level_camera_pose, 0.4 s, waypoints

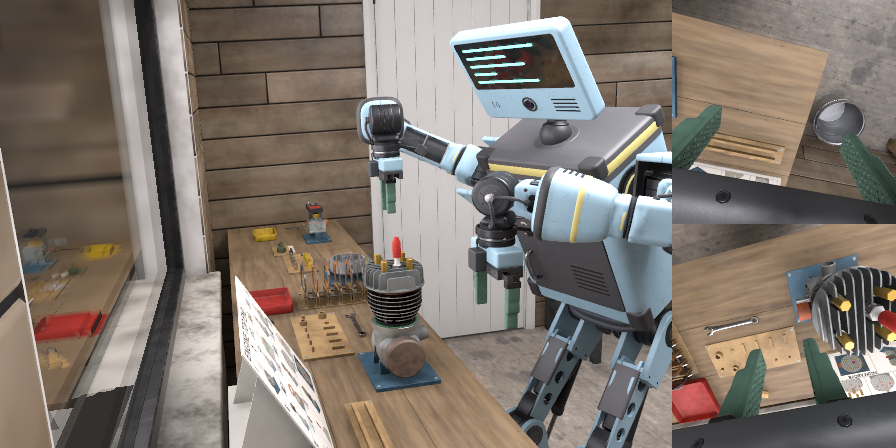R 110 301 1452, 0 100 0, 18 0 -98, 36. L 260 408 1027, -1 100 1, 19 1 -98, 110. Base. Camera 672, -1 23 97, 100 6 0
R527575613500600500518500402036 L565602507499600501519501402110 B500500500

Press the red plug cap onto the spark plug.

done
